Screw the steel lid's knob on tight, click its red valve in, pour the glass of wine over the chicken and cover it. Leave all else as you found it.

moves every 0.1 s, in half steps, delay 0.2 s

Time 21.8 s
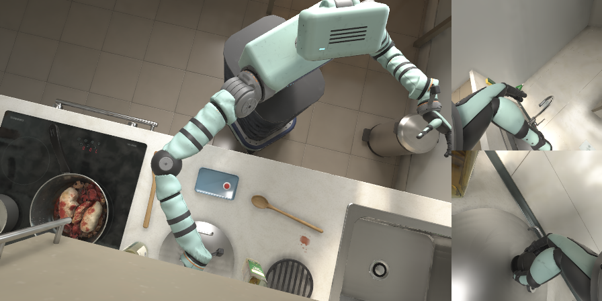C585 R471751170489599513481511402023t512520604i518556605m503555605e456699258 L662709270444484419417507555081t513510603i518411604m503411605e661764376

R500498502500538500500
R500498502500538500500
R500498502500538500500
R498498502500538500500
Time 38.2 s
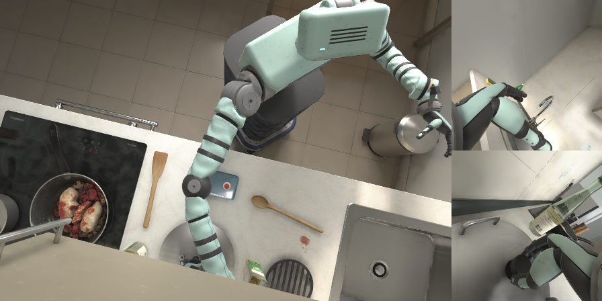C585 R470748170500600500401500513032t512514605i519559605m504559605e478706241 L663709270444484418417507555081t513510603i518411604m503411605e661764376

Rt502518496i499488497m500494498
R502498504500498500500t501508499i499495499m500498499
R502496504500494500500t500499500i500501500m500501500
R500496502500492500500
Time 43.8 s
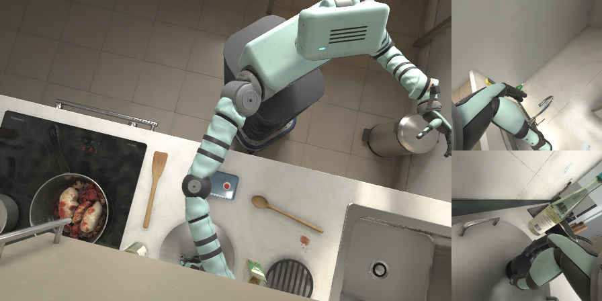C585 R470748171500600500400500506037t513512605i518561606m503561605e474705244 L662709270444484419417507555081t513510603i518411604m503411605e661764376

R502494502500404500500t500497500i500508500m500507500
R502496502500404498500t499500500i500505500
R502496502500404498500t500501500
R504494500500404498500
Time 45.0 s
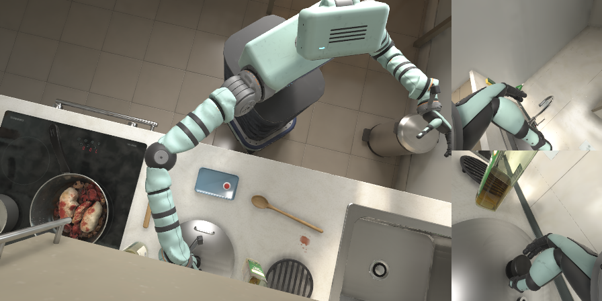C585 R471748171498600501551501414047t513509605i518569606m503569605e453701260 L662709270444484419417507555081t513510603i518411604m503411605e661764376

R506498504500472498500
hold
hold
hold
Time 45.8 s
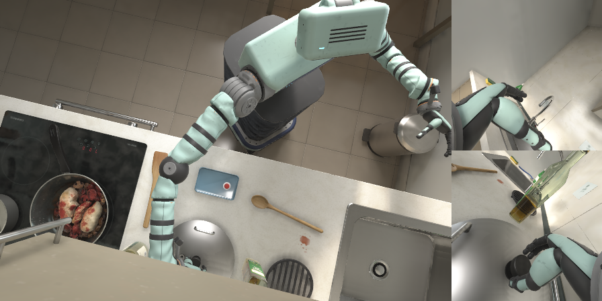C585 R471748170500600500580500441047t513510605i518569606m503569605e459707255 L662709270444484419417507555081t513510603i518411604m503411605e661764376

R502496504500506500500t500499500i500494500m500495500
R502496502500506500500i500493500m500494500
R502496502500510500500i500493500m500494500
R500496502500520500500i500493500m500494500
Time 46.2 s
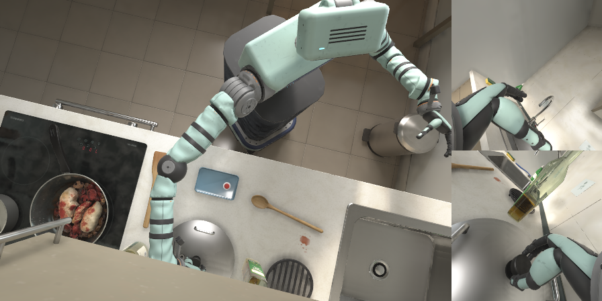C585 R471748171500600500578500437038t512512605i518562606m503563606e458706256 L662708270444484419417507555081t513510603i518411604m503411605e661764376

R498496502500536500500i500498500m500494500e478472524
R498496504500564502500t500501500i499497499m500499500 Le502500498
R498498502500590502500t501510499i499492498m500498499
R498498504498600500500t502518497i499487496m501495497
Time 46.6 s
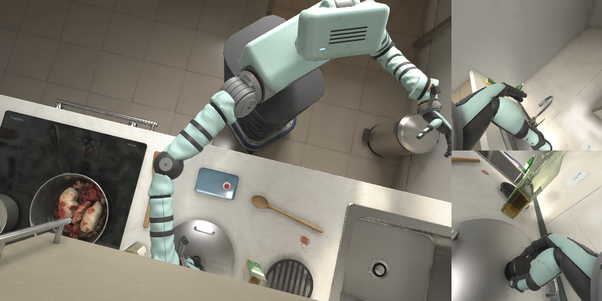C585 R471749170500600501561501421036t512510605i518558606m503557606e453699261 L662709270444484418417507555081t513510603i518411604m503411605e661765376

R498500506498600500500t502523495i499485495m501493497
R498500504498602500500t503521496i499484495m500492497
R498500500498606500500
R498500500498606502500i499485495
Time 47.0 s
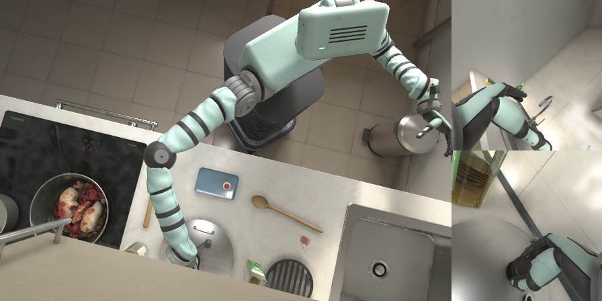C585 R471749171500600502490502400033t511512604i518557606m504558605e453691263 L662709271444483419417507555081t513510603i518411604m503411605e661764376

R498500502498606502500
R498498502498606502500
R500500504500606502500
R502500504500606502500
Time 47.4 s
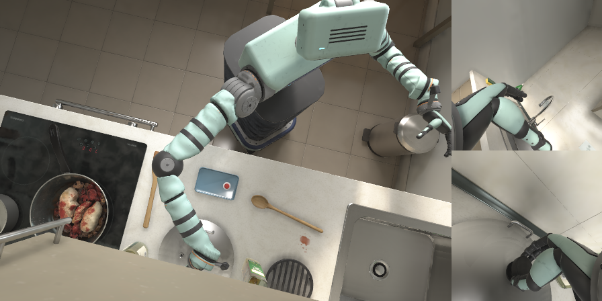C585 R470749170501600501421501439032t511512604i518556606m503558605e461701253 L662709270444484418417507555081t513510603i518411604m503411605e661764376

R504498504500600504500
R506498504500564504500
R506498504500524502500
R502498504
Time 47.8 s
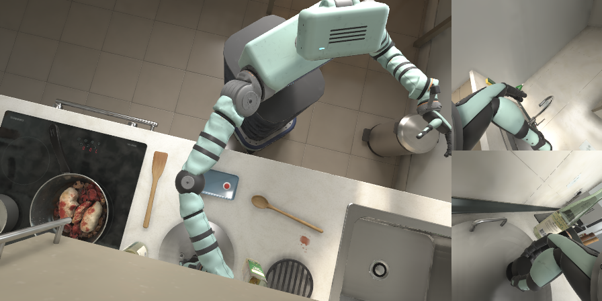C585 R470749171501600500400501509032t511512604i518556605m503558605e477706242 L662709270444484418417507555081t513510603i518411604m503411605e661764376

hold
Rt503517497i500488497m501494498
R502496502500496500500t501507499i500495499m500498499
R502492502500494500500t500499500i500501500m500501500
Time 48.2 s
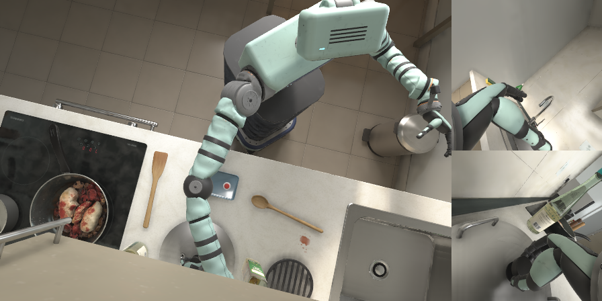C585 R470749171500600500401500514032t512512604i518556605m503557605e478706241 L662709271444484418417507555081t513510603i518411604m503411605e661764376

R500492502500494502500m500501500
R500494502500490502500t499498500i499501500m500502500
R502494502500458500500t500498500i500502500m500502500
R502496502500424498500t500496500i500506500m500506500
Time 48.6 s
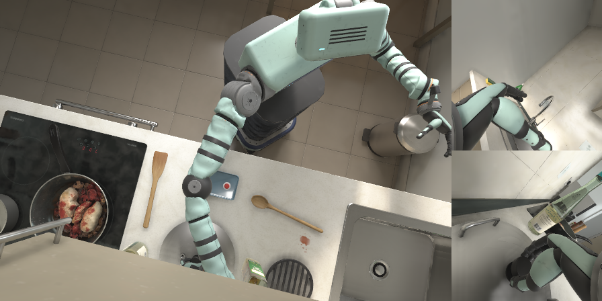C585 R470748171500600500400500510036t512510604i518558606m503559605e476706242 L662709270444484418417507555081t513510603i518411604m503411605e661764376

R500496504500408498500i500511499m500509500
R500494502500404500500t501499500
R502494500500402500500t501502500i500505500m501504500
R504496502500402498500
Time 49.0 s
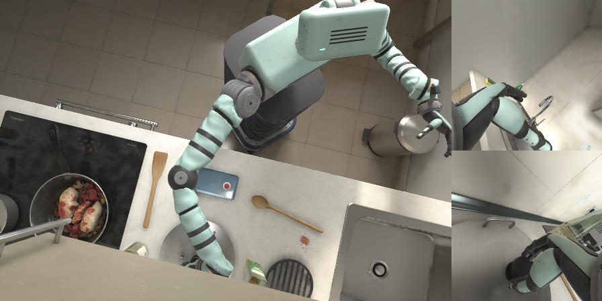C585 R470749170500600501411500454047t512507604i518566605m503567605e461701253 L662708270444483419417507555081t513510603i518411604m503411605e661764376

R504496502500404498500
R504494502500404498500
R504494504500402498500t500501500
R502494504500404498500
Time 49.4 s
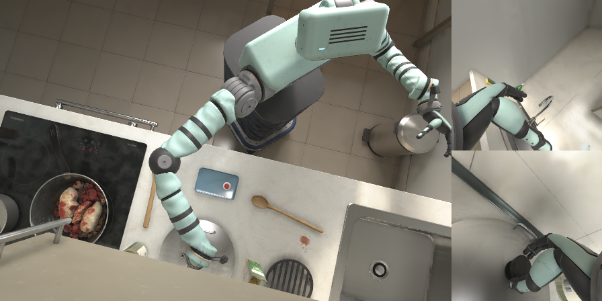C585 R471749170499600501466501406048t512508604i518569606m504569605e453693262 L662709270444484419417507555081t513510603i518411604m503411605e661764376

R500494502500406498500e500518496
R500496502500404498500
R500494502500404498500
R500498504500408498500
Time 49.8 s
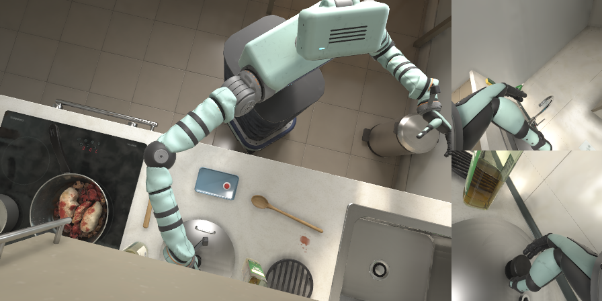C585 R471748171498600501538501408047t512509604i518569606m504569605e453696262 L662709270444484419417507555081t513510603i518411604m503411605e661764376

R502500506500440498500
R504498506500478498500
hold
hold
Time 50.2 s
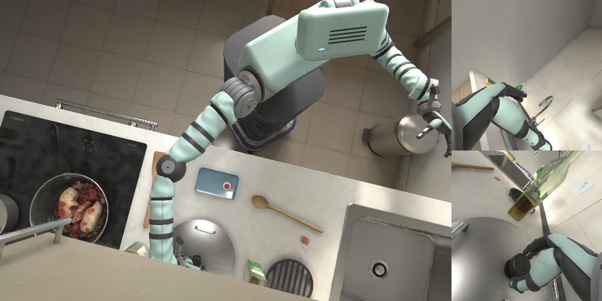C585 R471748171500600499581500441047t512509604i518569606m504569605e458706255 L662709270444484418417507555081t513510603i518411604m503411605e661764376

hold
hold
R502498502500504500500t500505500i500495500m500495500
R502496502500506500500
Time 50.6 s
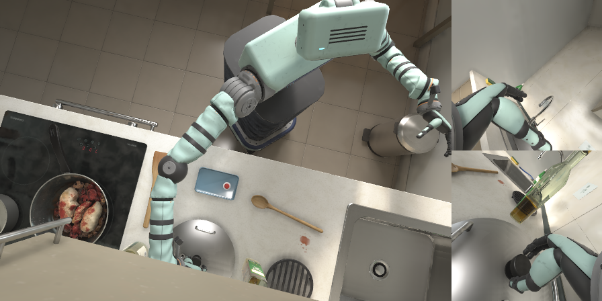C585 R472748171500600499581500441047t512509604i518569606m504569605e459706255 L662709270444484419417507555081t513510603i518411604m503411605e661764376

R500494504500506500500t500505500i500495500m500495500
R500496504500506500500t500499500i500494500m500495500
R502496504500508500500t500499500i500494500m500495500
R502496502500510500500i500494500m500495500
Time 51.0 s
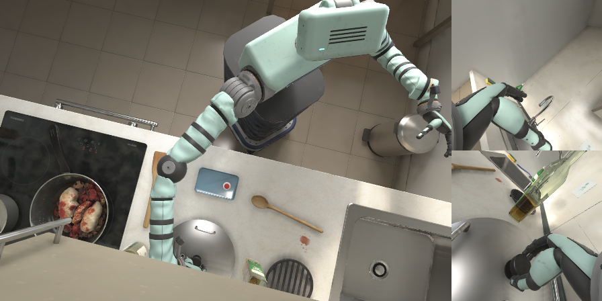C585 R471748171500600500578500438039t512513605i518564606m504564605e457705256 L662709270444484419417507555081t513510603i518411604m503411605e661764376

R500496502500518500500i500499500m500495500
R498494502500536500500m500494500
R498496504500566500500t501504500i500495499m500499499
R500498504500590502500t501513499i499489498m500498499
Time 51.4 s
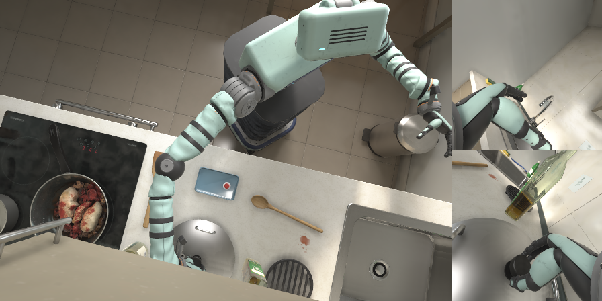C585 R472748170500600500570500428036t512511605i518560606m504558606e454702259 L662709270444484419417507555081t513510603i518411604m503411605e661764376

R500500506498600500500t502520497i499485496m500495498
R500500504498600500500t503522495i499484495m500493497
R500502502500602500500
R498502500498606500500t504520496
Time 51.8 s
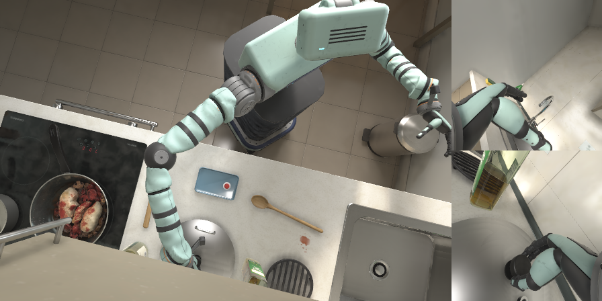C585 R471749171500600501509501400033t511513604i518559606m503558605e452690264 L662709271444483419417507555081t513510603i518411604m503411605e661764376

R498500502496606502500
R498500502498606502500t504521496i499486496m500494498
R500500502500606502500
R500500502500606502500
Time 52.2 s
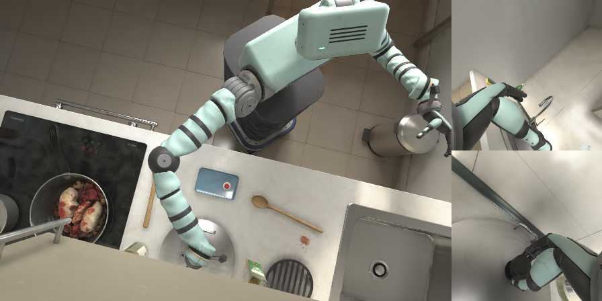C585 R471749171501600501435501424032t511512604i518558605m503557605e458698256 L662709270444484418417507555081t513510603i518411604m503411605e661764376

R500500502500606502500
R502500502500600504500
R504498502500564504500
hold
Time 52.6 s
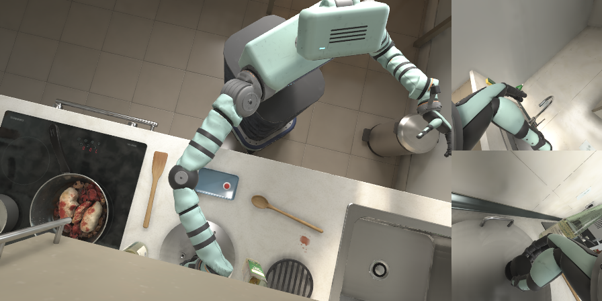C585 R470749171502600500400502495032t510513604i517558605m503557605e474706243 L663709270444483418417507555081t513510603i518411604m503411605e661764376

hold
hold
R500496502502498500500t504517497i500488497m501495499
R500494502502496500500t501507499i500495499m500498499
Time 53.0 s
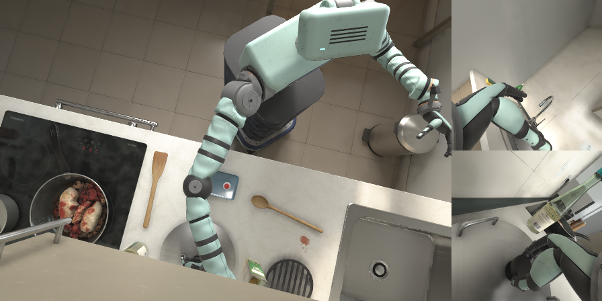C585 R471749171500600500401500514033t511513604i517558605m503557605e477706241 L662709270444483418417507555081t513510603i518411604m503411605e661764376

R500494502500494500500t499500500i500501500m500501500
R500494502498486500500t499499500
R500494502498456500500t499498500i500502500m500502500
R500496502500422500500t500498500i500502500m500502500
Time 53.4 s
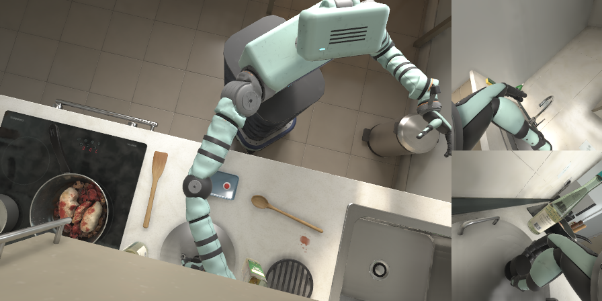C585 R471749171501600501400501509035t511511604i518559606m503558605e476706242 L662709270444484419417507555081t513510603i518411604m503411605e661764376

R500496502500406500500t500496500i500506500m500506500
R502494502500404500500t501496500i500509500m500509500
R504494502500404500500t501498500e445460553
R504496502500402498500t501501500i500504500
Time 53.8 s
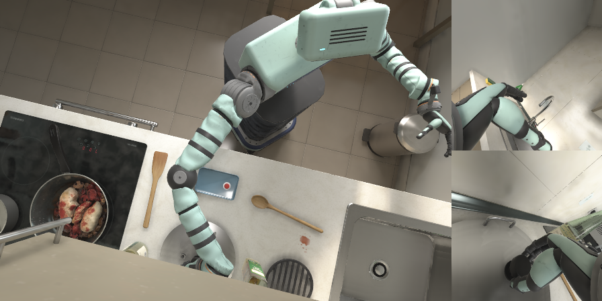C585 R471749171500600500412500452043t511508604i518564606m503563605e460702253 L662709270444483419417507555081t513510603i518411604m503411605e661764376

R504496502500402498500t501503500
R504494502500404498500
R502494502500404498500
R500496502500404498500
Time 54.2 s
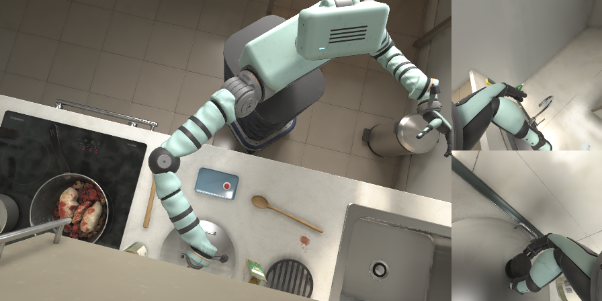C585 R472749171499600501468501405048t512508604i518569606m503569605e453692263 L662709270444484419417507555081t513510603i518411604m503411605e661764376

R500494502500404498500
R500494502500404498500
R500496502500404498500
R500498504500412498500
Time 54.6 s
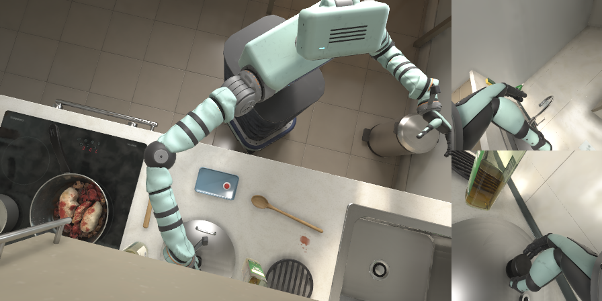C585 R472748171498600501540501408047t512509604i518569606m503569605e452697262 L662709270444484419417507555081t513510603i518411604m503411605e661764376

R504500506500446498500
R504498506502480500500
hold
hold
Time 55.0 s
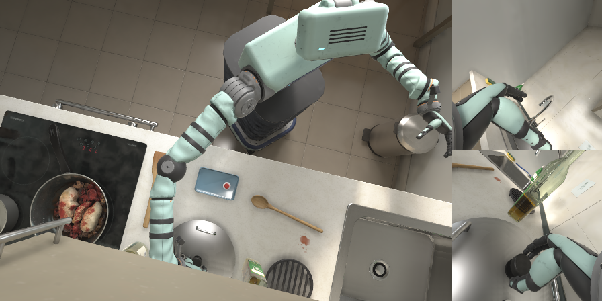C585 R472749171500600500581500441047t512510604i518569606m503569605e459707255 L662709270444484418417507555081t513510603i518411604m503411605e661764376

hold
hold
R502498502500504500500t500505500i500496499m501495500
R502496502498506500500
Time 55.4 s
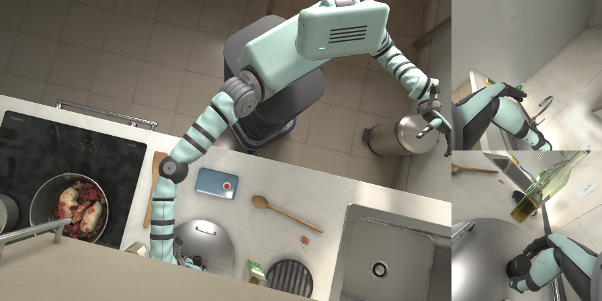C585 R472748171499600500581501441047t512510604i518569606m503569605e459707255 L662709270444484419417507555081t513510603i518411604m503411605e661764376

R500494504498508500500t500505500i500495500m500495500
R500494504500508500500t500499500i500495500m500495500
R500496504500506500500t500499500i500495500m500495500
R502496502500508500500i500495500m500495500e496490506
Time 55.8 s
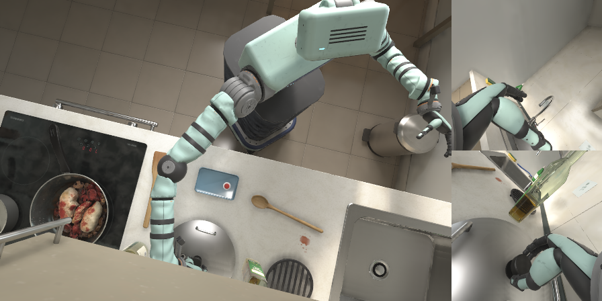C585 R472748171499600500578500437038t512513604i517565605m504563605e457706256 L662709270444484419417507555081t513510603i518411604m503411605e661764376

R502496502500520500500t500501500i501500500m500499500
R500496504500536500500t501509499i500496499m500499499
R498496504500564500500t502518497i500492498m500497498
R498498504498590500500t502521496i499488497m500494498
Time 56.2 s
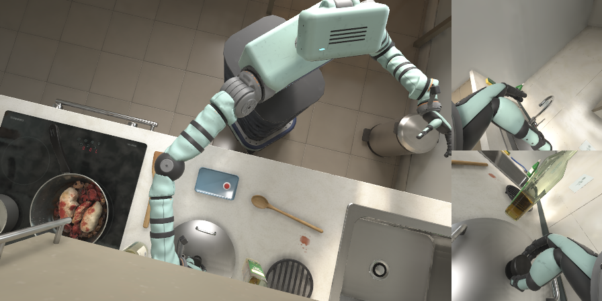C585 R472749171499600500569501428036t512512604i518561605m504560605e454702259 L663709270444484419417507555081t513510603i518411604m503411605e661764376

R500498504498600500500m500493498
R502500504500600500500t502519496i499486497m500491498
R502502502498602500500
R498500500496606500500
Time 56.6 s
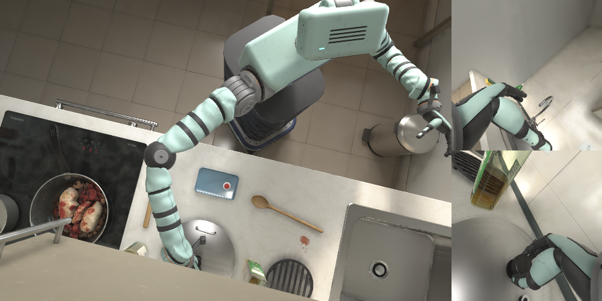C585 R472749171499600502509502400033t511516604i518561605m503561605e452691264 L662709271444483419417507555081t513510603i518411604m503411605e661764376

R498500500498606500500
R498500502500606502500
R500500502500606502500
R500500502500606502500
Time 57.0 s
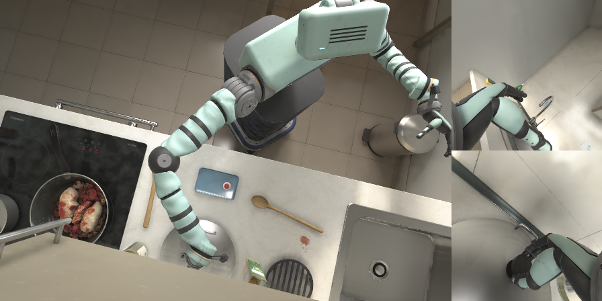C585 R472749171501600501434501425032t512515604i518560605m503560605e458699256 L662709270444483418417507555081t513510603i518411604m503411605e661764376

R500500502500604502500
R502500502502600504500
R504500504502564504500
R504500504500522502500
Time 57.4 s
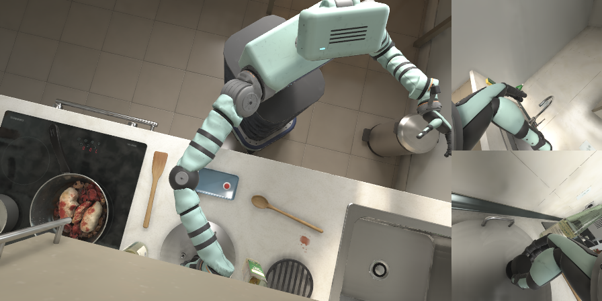C585 R471749171501600500400501495032t512515604i518559605m503559605e475706243 L663709270444483418417507555081t513510603i518411604m503411605e661764376

hold
hold
R502496502502496502500t502517497i499490498m501494499
R502494502502494500500t501506499i500496499m500498499
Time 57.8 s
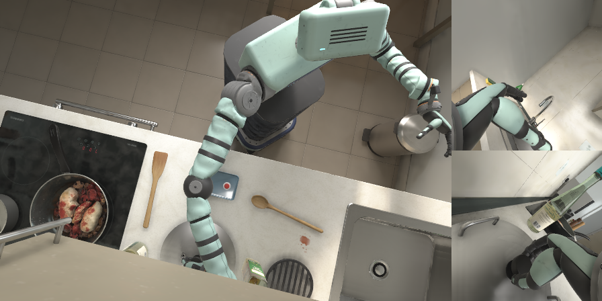C585 R471749171500600500401500515032t512515604i518560605m503560605e478706241 L662709271444483419417507555081t513510603i518411604m503411605e661764376

R502494502500494500500t500499500i500501500m500501500
R502494502500486500500
R500494502500454500500t499498500i500501500m500502500
R500496502500422500500t499498500i500502500m500502500
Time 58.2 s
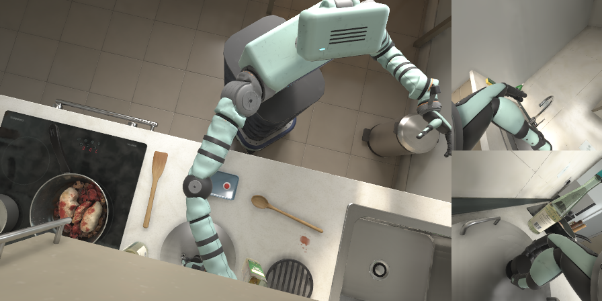C585 R472749171500600500400500510035t512514604i518562605m503561605e476706242 L662709270444484419417507555081t513510603i518411604m503411605e661764376

R500494504500408500500t499495500i500506500m500506500
R502494504500404500500t500495500i500506500m500507500e433464557
R502496502500402498500t501498500i500505500
R502496502502402498500
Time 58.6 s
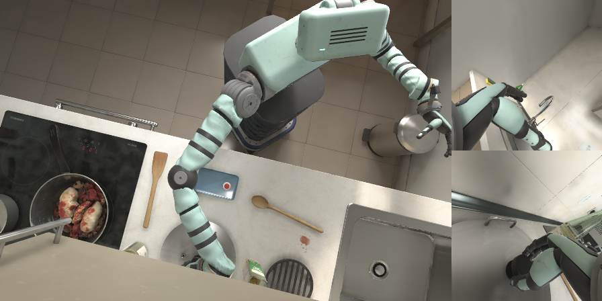C585 R472749171499600500412500453043t512510605i518565605m503565605e461701253 L662709270444483419417507555081t513510603i518411604m503411605e661765376

R502494502500404498500
R502494502500404498500
R502494504500404498500t500501500
R500494502500404498500
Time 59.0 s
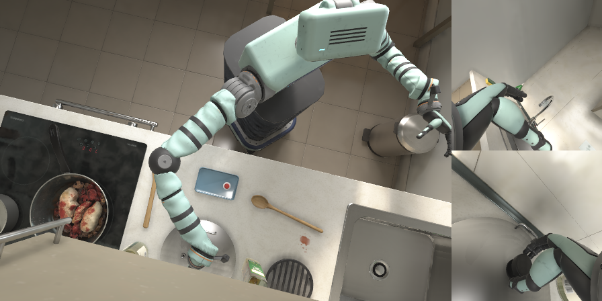C585 R472749171499600501468501405048t512509605i518569605m503569605e453692263 L662709270444483419417507555081t513510603i518411604m503411605e661765376

R498494500500404498500
R498496500500404498500
R498496502500404498500
R500496504500412496500
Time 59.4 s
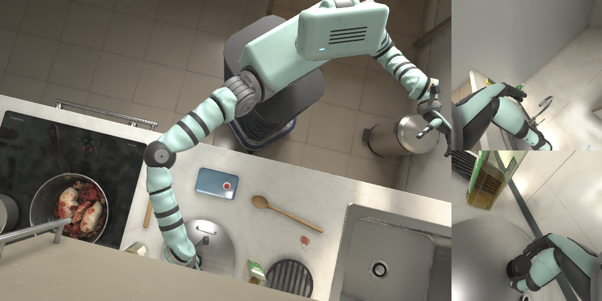C585 R472748171498600501540501408047t513509605i518569605m503569605e452696262 L662709270444484419417507555081t513510603i518411604m503411605e661765376

R502498506500444498500
R504498504
hold
hold
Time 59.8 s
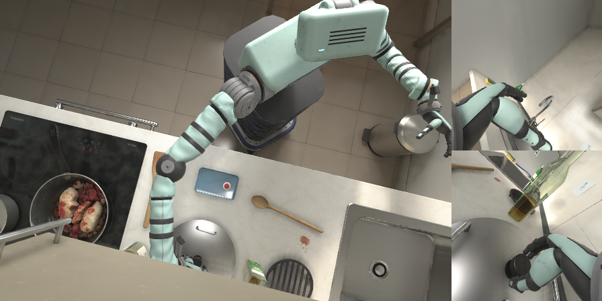C585 R472748171500600499581500441047t513510605i518569605m503569605e458706255 L662709270444484418417507555081t513510603i518411604m503411605e661765376

hold
hold
R502498504500502500500t500505500i500495500m501495500
R502496504500506500500
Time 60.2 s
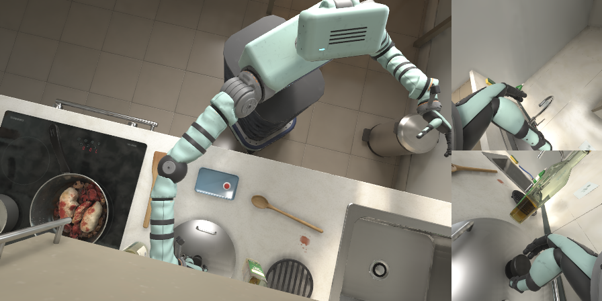C585 R472748171500600500580500441047t513510605i518569605m503569605e458706255 L662709270444484419417507555081t513510603i518411604m503411605e661765376

R500494504500506500500t500505500i500495500m500495500
R500496504500506500500t500499500i500495500m500495500
R500496502500508500500t500499500i500495500m500495500
R500496502500510500500i500495500m500495500
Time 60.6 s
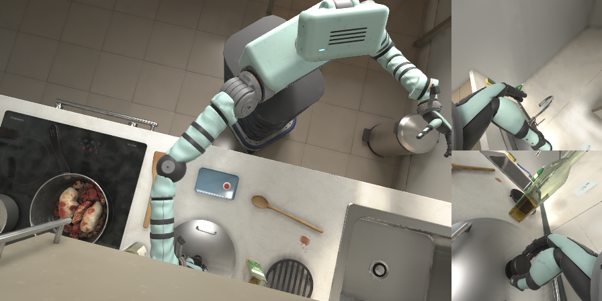C585 R472748171500600500578500438038t513513605i518564605m503564605e457705256 L662709270444484419417507555081t513510603i518411604m503411605e661765376

R500496504500520500500i500499500m500495500
R500496504498534500500t500504499i500497499m500499499
R498496502498564500500t501512498i499493498m500497498
R496498502500592500500t502520497i499488497m500494498
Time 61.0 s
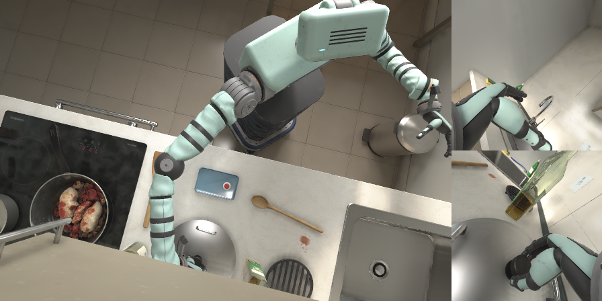C585 R472748171499600500569501428036t512512605i518560606m504560606e454702260 L663709270444484419417507555081t513510603i518411604m503411605e661765376

R498498504500600500500t502521496i499487497m500493498
R500500504498600500500i499485497m500492498
R500502504498602500500i499485496
R498500502498604500500
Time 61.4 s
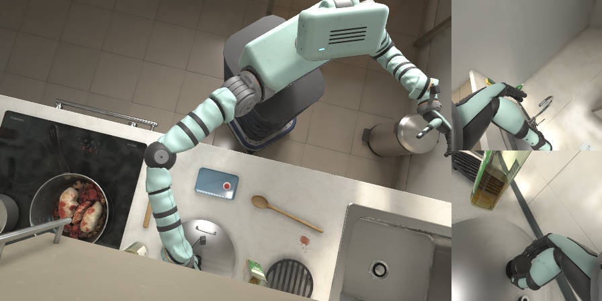C585 R472749171499600502509502400033t512515604i518560605m503560605e452691264 L662709271444483419417507555081t513510603i518411604m503411605e661765376

R496500502498606500500
R496500504498606502500
R498500504500606502500
R500500504500606502500e571540435
